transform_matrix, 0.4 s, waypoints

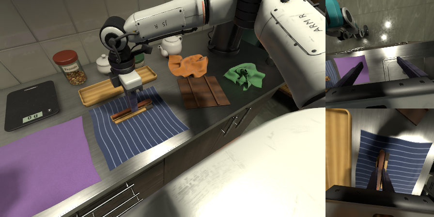R 493 -136 938, 0 0 -100, -100 0 0, 14. L 312 435 1160, 0 0 -100, 0 100 0, 128. Base. Head -32 50. Camera 135 -41 1348, 54 -34 -77, -53 -85 0
right matrix: 0.000 -1.000 -0.002 0.493 -1.000 0.000 0.000 -0.136 0.000 0.002 -1.000 0.938; gripper: 0.014
left matrix: -1.000 -0.001 0.001 0.312 -0.001 1.000 0.000 0.435 -0.001 0.000 -1.000 1.160; gripper: 0.128
base: 0.000 0.000 0.000
head: -0.560 0.874

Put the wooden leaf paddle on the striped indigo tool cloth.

right matrix: -0.001 -1.000 -0.001 0.492 -1.000 0.001 0.001 -0.136 -0.001 0.001 -1.000 0.937; gripper: 0.030
left matrix: -1.000 -0.001 0.000 0.313 -0.001 1.000 0.000 0.435 0.000 0.000 -1.000 1.160
head: -0.558 0.873
